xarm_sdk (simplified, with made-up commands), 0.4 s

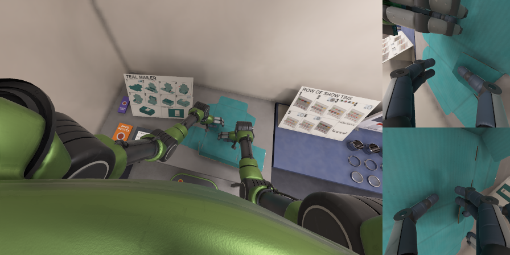R 451 -108 29, 0 56 -83, -1 83 56, 31, tips 0 -23 144, 12 24 147, -12 24 147. L 529 -63 58, 14 -76 -64, -12 63 -77, 43, tips 0 31 145, 12 -29 147, -12 -29 147. Base. Camera 85 15 1002, 37 9 -92, 24 -97 0
right.set_servo_cartesian([451.3, -107.6, 29.5, 145.8, 0.4, -179.4])
right.set_gripper_position(206)
right.move_thumb(0.0, -23.3, 144.0)
right.move_index(11.5, 24.4, 146.7)
right.move_middle(-11.5, 24.4, 146.7)
left.set_servo_cartesian([529.1, -62.7, 57.9, -129.7, 0.1, -169.5])
left.set_gripper_position(290)
left.move_thumb(0.0, 30.9, 145.5)
left.move_index(11.5, -29.3, 146.5)
left.move_middle(-11.5, -29.3, 146.5)
base.move(0.0, 0.0, 0.0)

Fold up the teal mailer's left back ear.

right.set_servo_cartesian([447.7, -106.6, 17.5, 145.2, 0.1, -179.3])
right.set_gripper_position(425)
right.move_thumb(0.0, -55.3, 147.1)
right.move_index(11.5, 24.1, 146.8)
right.move_middle(-11.5, 24.1, 146.8)
left.set_servo_cartesian([534.2, -13.2, 92.6, -129.7, 0.1, -169.4])
left.set_gripper_position(399)
left.move_thumb(0.0, 40.1, 145.5)
left.move_index(11.5, -35.3, 146.5)
left.move_middle(-11.5, -35.3, 146.5)
base.move(0.0, -0.1, 0.0)
